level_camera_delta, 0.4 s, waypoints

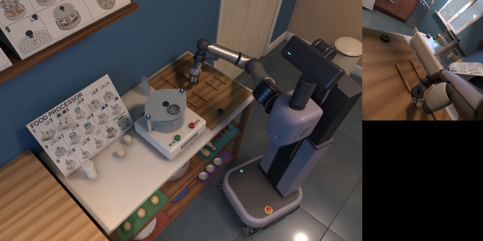R 84 1181 1169, 0 100 0, -47 0 -88, 22, tips 12 21 104, 20 56 105, 5 55 105, -9 36 47. Base. Camera 1257, 0 80 61, 100 0 0

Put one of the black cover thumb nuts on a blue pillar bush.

R500481500500501500485t502519494i498490497m499492497r500500500 B500500500
